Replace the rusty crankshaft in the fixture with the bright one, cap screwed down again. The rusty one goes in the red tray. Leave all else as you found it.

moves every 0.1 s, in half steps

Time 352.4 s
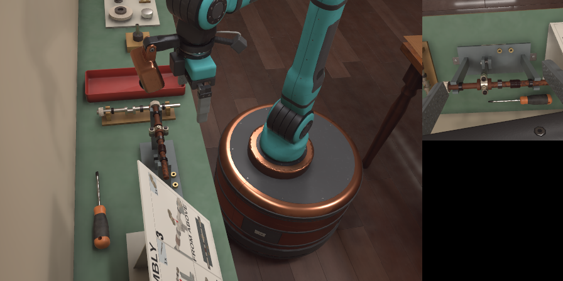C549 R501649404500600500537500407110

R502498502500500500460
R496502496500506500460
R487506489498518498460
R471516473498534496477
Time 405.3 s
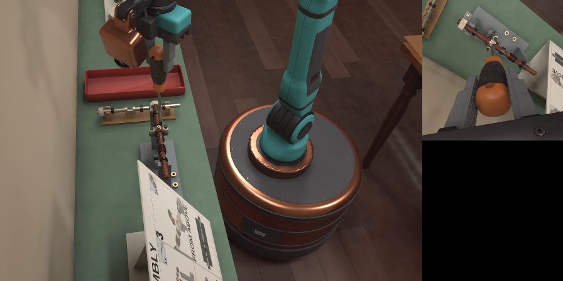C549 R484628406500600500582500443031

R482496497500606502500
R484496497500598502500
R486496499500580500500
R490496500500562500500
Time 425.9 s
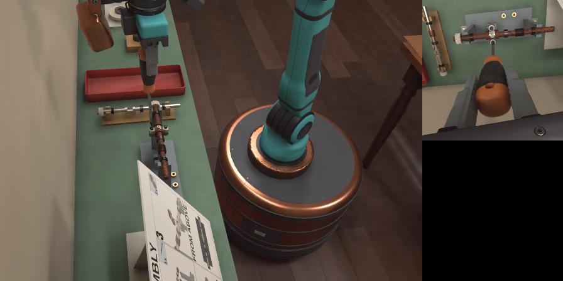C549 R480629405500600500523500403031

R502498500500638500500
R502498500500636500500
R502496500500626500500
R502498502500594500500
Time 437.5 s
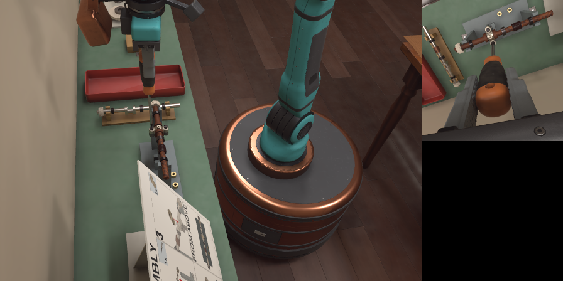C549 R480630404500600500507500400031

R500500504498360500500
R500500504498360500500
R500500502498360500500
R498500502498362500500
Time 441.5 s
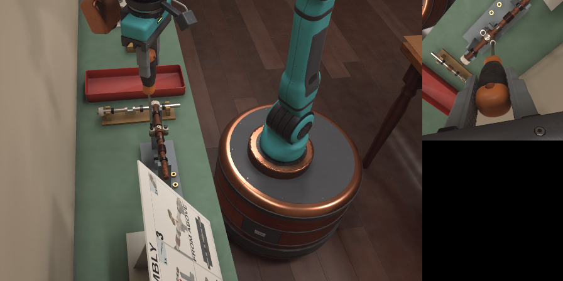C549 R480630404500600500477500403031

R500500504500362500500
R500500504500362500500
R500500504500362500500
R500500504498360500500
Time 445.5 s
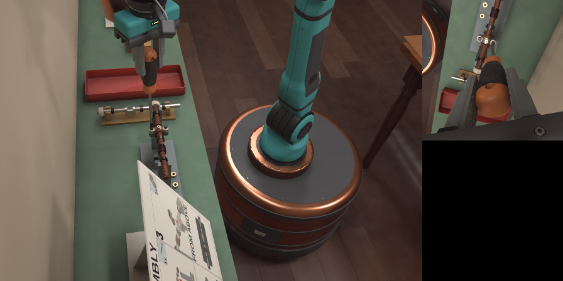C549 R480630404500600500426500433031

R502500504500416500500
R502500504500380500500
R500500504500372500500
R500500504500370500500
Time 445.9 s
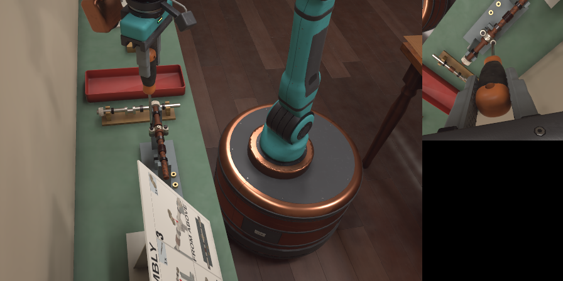C549 R480630404500600500473500404031

R500500504500372500500
R500500504498372500500
R500500504498372500500
R500500504498370500500
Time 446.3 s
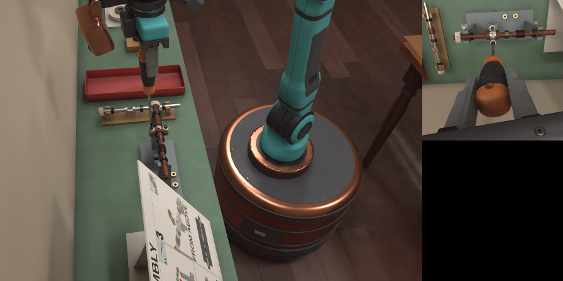C549 R480630405500600500537500407031

R500500502500370500500
R500500502500370500500
R500500502500376500500
R500498502500404498500
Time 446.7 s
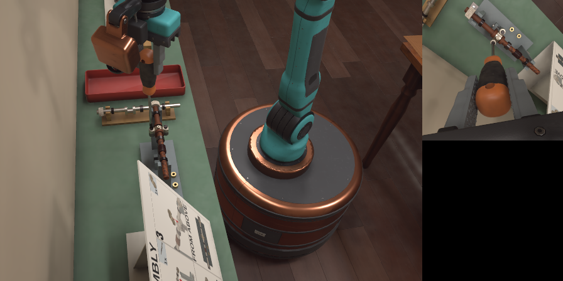C549 R480630405499600500591501458031

R500498502500438498500
R500492502
R502488502
R502488504498498500500
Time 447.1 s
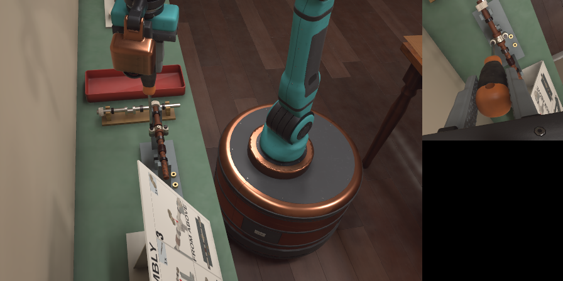C549 R479629404500600501600500493031

hold
hold
hold
hold
R500480500500506500500
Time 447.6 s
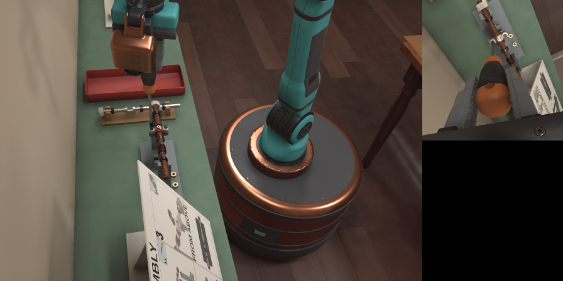C549 R479629405500600500600500494031

R496468500500516500500
R490476497500536500500
R482500495500556500500
R478520491500570500500
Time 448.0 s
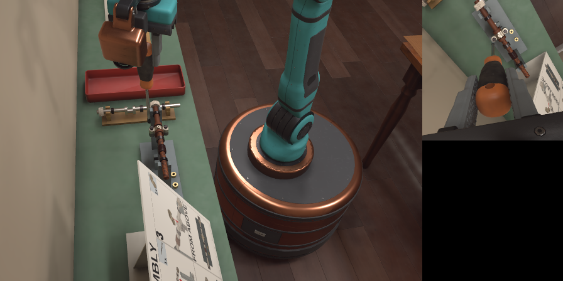C549 R478626404500600500597500476031

R476528491500576500500
R475530489500578502500
R475530489500580502500
R473530489500580502500
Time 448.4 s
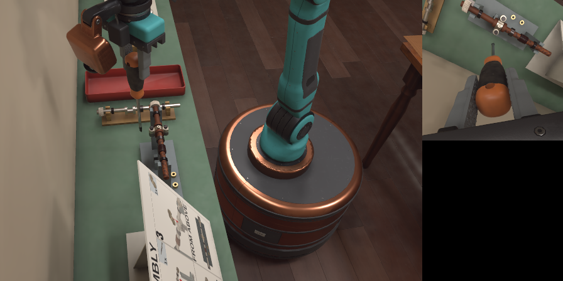C549 R473631402500600500577500436031

R473530489500580500500
R473530489500580500500
R476530491500580500500
R476528491500580500500
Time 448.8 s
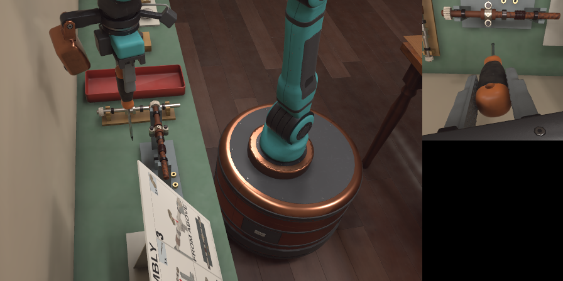C549 R469637399500600500538500408031

R476528491500580502500
R473530489500580502500
R473530489500580500500
R474530491500580500500
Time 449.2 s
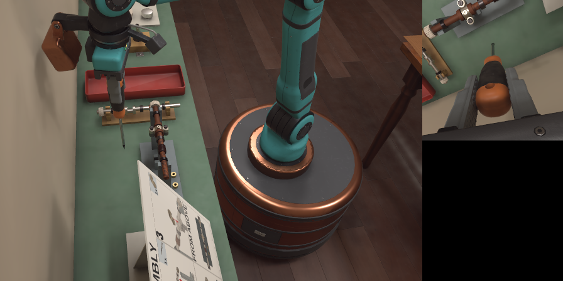C549 R464642397500600500492500400031

R474528491498580500500
R474530491500580502500
R473530489500580500500
R473530489500580500500
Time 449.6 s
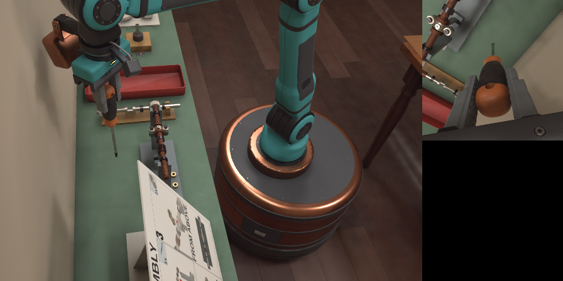C549 R460647396500600500452500412031

R473530489500580500500
R476530491500580500500
R476534491502578502500
R476554495512572507500
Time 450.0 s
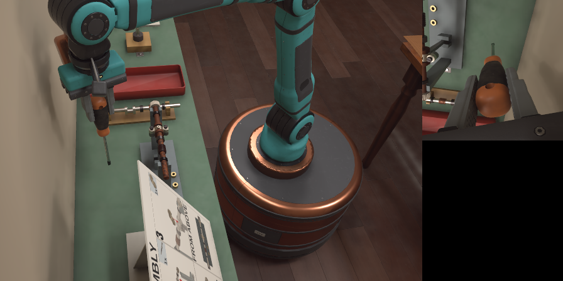C549 R455654393500600500414500449031

R480570499527560511500
R486578505535540512500
R492570506537520512500
R498552502
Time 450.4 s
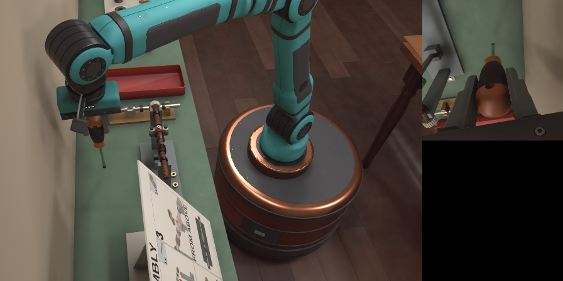C549 R451667393495598518403500475031

R506534494510500503500
R509522478496500498500
R512520463490500497500
R513528443484500495500
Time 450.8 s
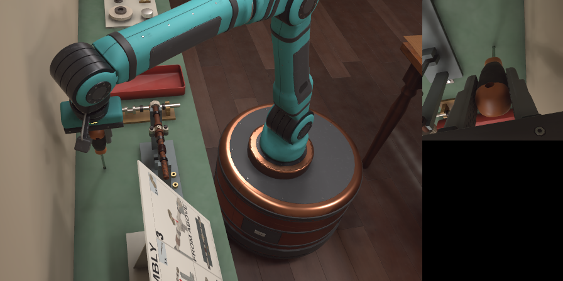C549 R453671390494598521403499476032

R517540435478500493500
R518552429476500491500
R520564427472500491500
R518578427470500492500
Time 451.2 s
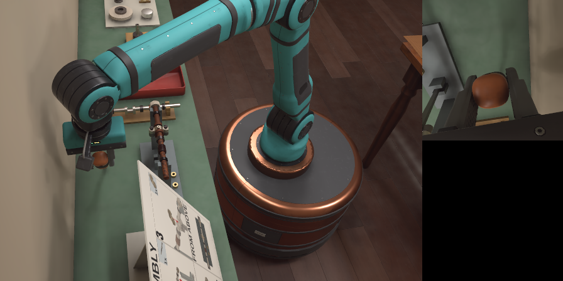C549 R455676379496599512403499475032

R518588429465500490500
R517596435463500490500
R515598443461500490500
R514592455464500492500
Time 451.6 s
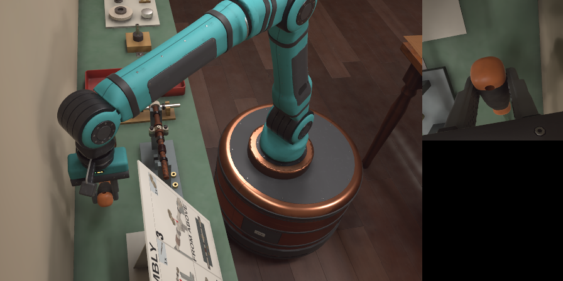C549 R458693366502600492403500475031

R512586465468500494500
R507574478476500495500
R505560486
R502540492492500498500
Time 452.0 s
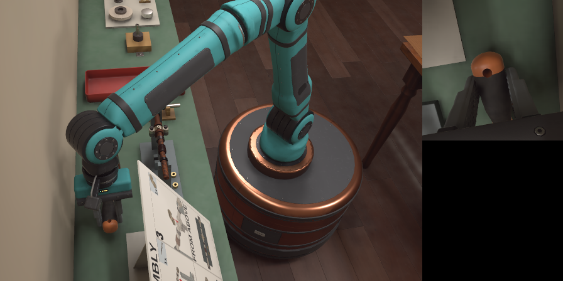C549 R460707361505598479403500475032

R502526496496500498516
hold
hold
hold
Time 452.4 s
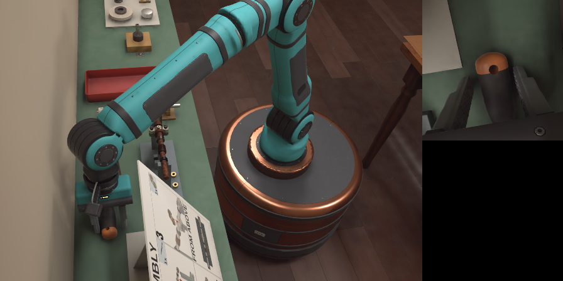C549 R460710360506597477403500475048

hold
hold
R500476508
R499452514
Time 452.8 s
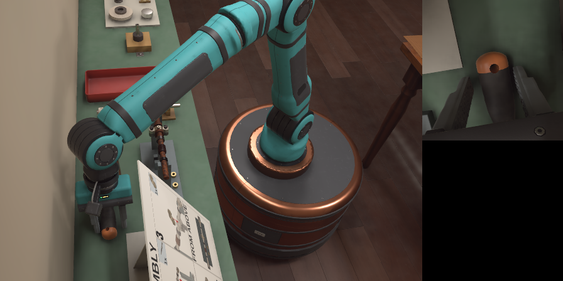C549 R460710360506597477403500475048

R497414520506500502500
R497388524514500503500
R501366530526500507500
R510360540534502508514
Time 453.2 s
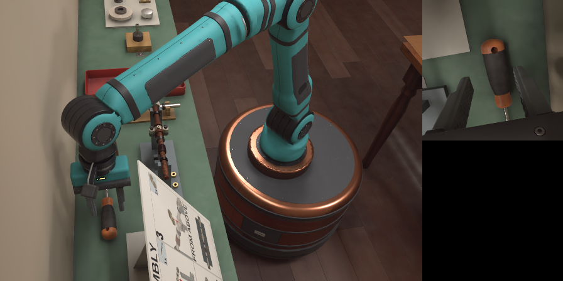C549 R459696363505598481403500475048

R529370561532502508500
R550390586524504507500
R566410609
R574424618506504502500
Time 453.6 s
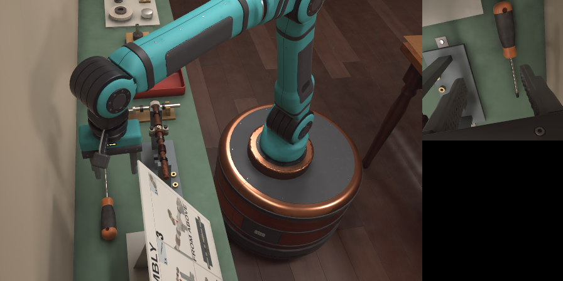C549 R466674376500600499403499477062

R576432620502504500500
R576438618
R572444613500504498500
R565458601
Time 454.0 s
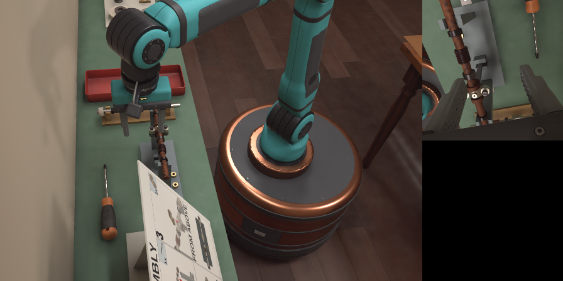C549 R478663396500600499402499479062

R546486572
R526514541
R509522516502500500500
hold
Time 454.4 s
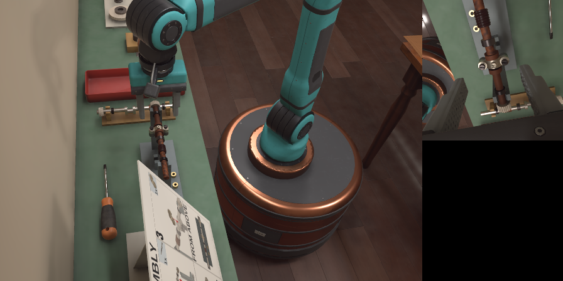C549 R484663405500600499402500480062

hold
hold
R502516500
R500534500
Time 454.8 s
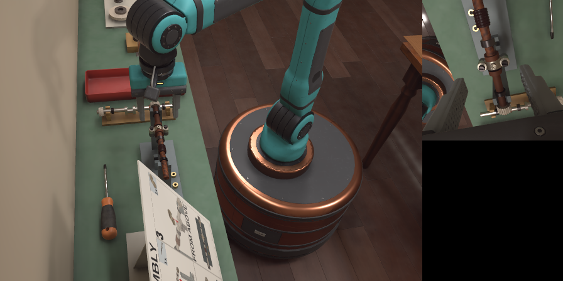C549 R484664406500600500402500480062

R500548500
R500550500
R502542500
R502534502
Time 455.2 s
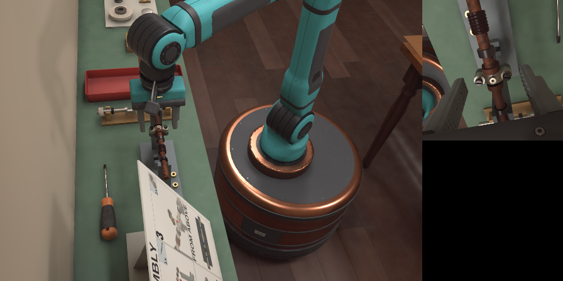C549 R483674405500600500402500480062

R502518502
hold
R502500502
R502498502500500500460
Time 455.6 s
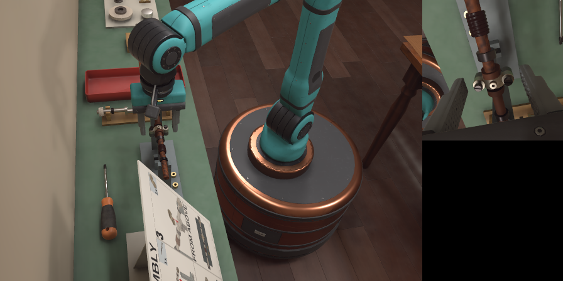C549 R484676405500600500402500480062

R500498502500500500460
R500498502500500500460
R502498502500500500490
R502496502500500500490
R502486502500500500490
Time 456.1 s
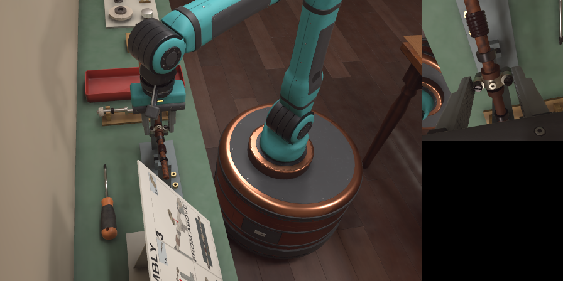C549 R484676405500600500402500480045

R502474502
R502460502
R502454502
R500462502
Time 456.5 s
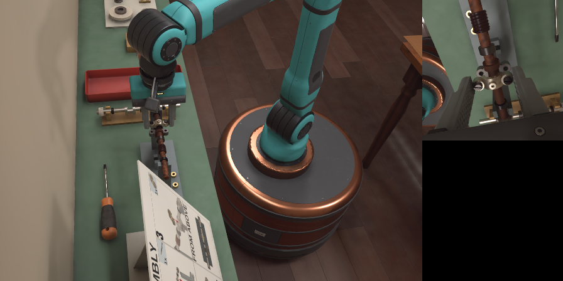C549 R484670405500600500402500480045

hold
hold
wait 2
R488492509
R471488517
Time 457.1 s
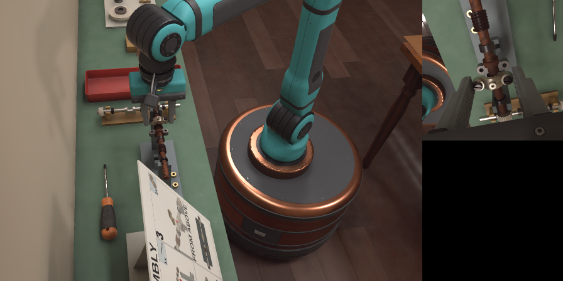C549 R483668405500600500402500480045

R437494531
R412506544
R391524554
R385540558
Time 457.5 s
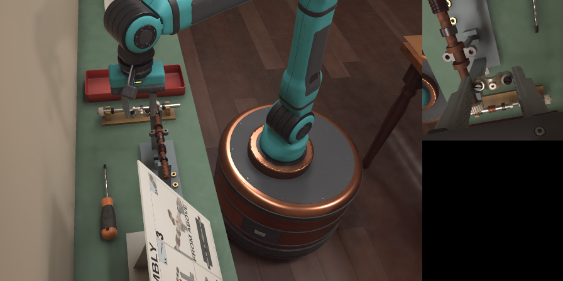C549 R470669411501600500402501480045

R395566553
R416596544
R445622529
R473634515
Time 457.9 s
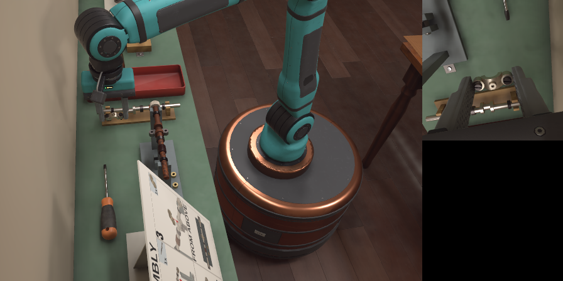C549 R454683419501600500402501480045

R490632506
R500620502
R502594502
R502568502
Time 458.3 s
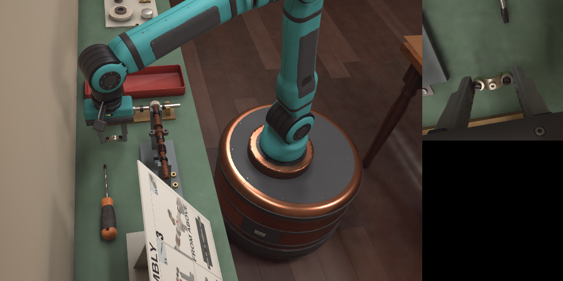C549 R453703419500600500402500480045

R502544502
R502530502500500500517
R502516502
hold
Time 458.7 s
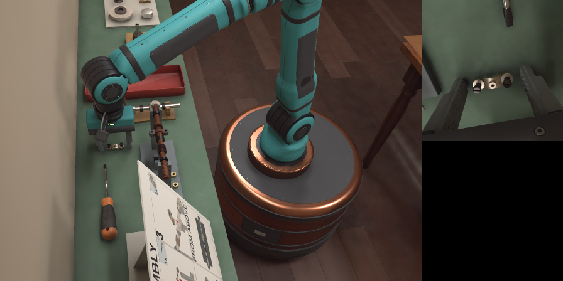C549 R453711419500600500402500480062

hold
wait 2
R502476502
R502452500
R504414500
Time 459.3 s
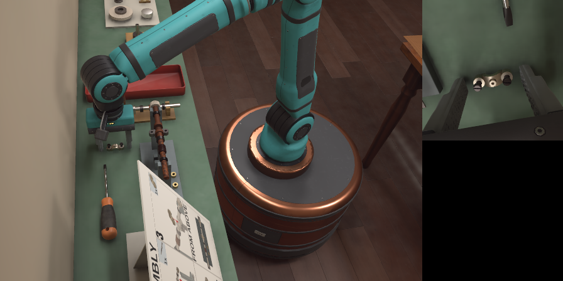C549 R453710419500600500402500480062

R510388498500500502476
R522368491
R539360484
R561366473
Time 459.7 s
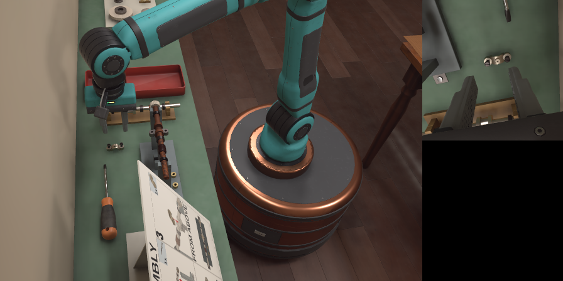C549 R456689418499600500402499480038

R578376466
R594388457
R602398453
R602410453
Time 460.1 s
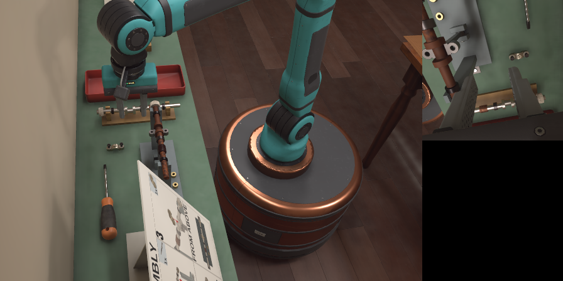C549 R470669411499600500402499480038

R594426459
R567464473
R539502484498500498500
R516518493
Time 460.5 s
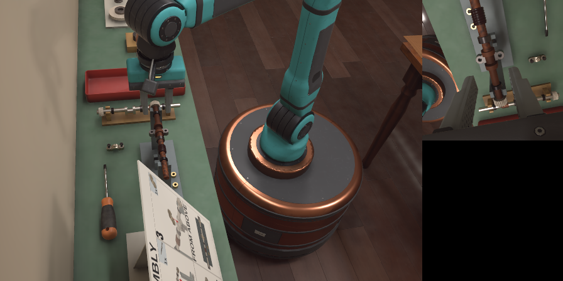C549 R483661405499600500402499480038

hold
hold
hold
hold
R500518504
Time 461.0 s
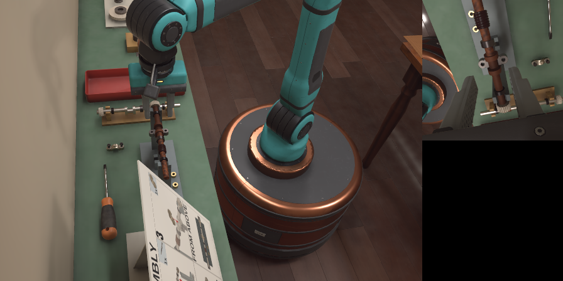C549 R484663405500600500402500480038

R500536504
R500554502
R502556502
R502550502
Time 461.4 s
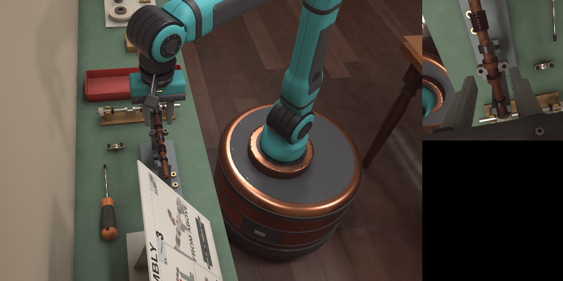C549 R483670405500600500402500480038

R502538504
R502520502
R502508502
hold
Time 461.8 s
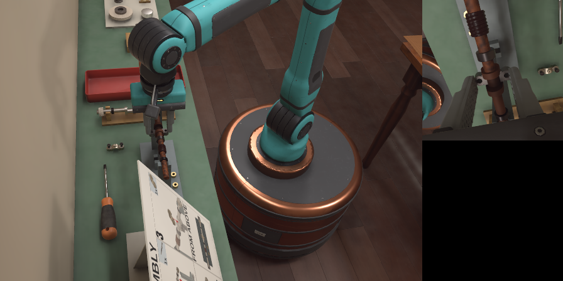C549 R484676405500600500402500480038

R500498502500500500462
hold
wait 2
R502496502
R502486502
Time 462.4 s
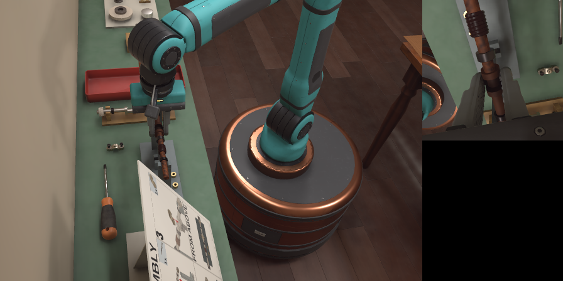C549 R483676405500600500402500480020

R502474502
R502458502
R502450502
R500458502
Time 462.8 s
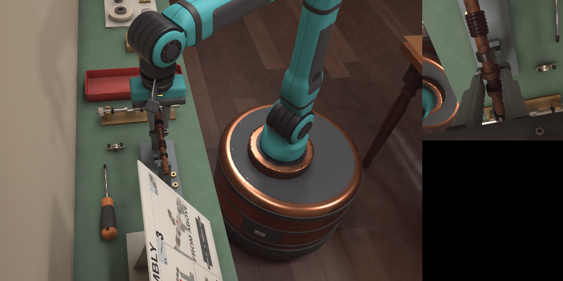C549 R484671405500600500402500480020

hold
hold
hold
hold
R499484514500492500500
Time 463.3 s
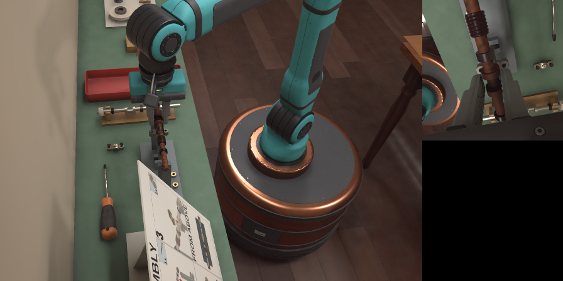C549 R483668405500600500402500480020

R492476530500484500500
R479478561500466500500
R466488590498450500500
R458500612500434500500
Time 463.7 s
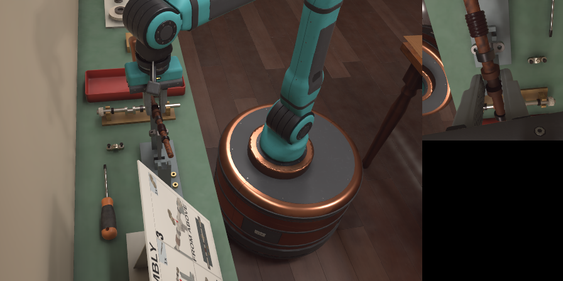C549 R480666413500600500407500464020

R454502624500428500500
R452504629500426502500
R452504631500426502500
R450506631500424502500
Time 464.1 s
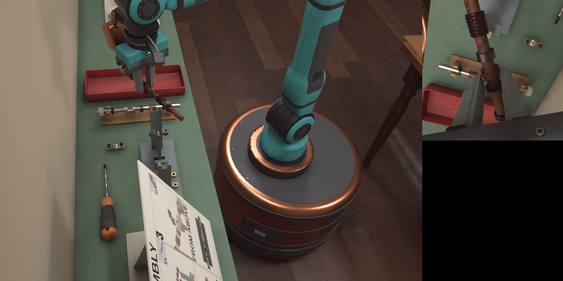C549 R472667434500600499431500428020

R450506631500424502500
R450504631500424502500
R452504631500424502500
R452508631502424502500
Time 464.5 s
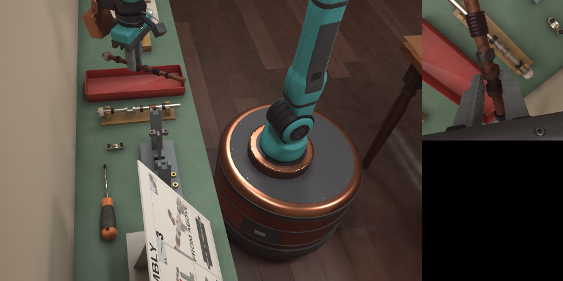C549 R463668456500600499469499405020

R452518629502426500500
R456548618502432500500
R461578602502440500500
R475602569502460502500
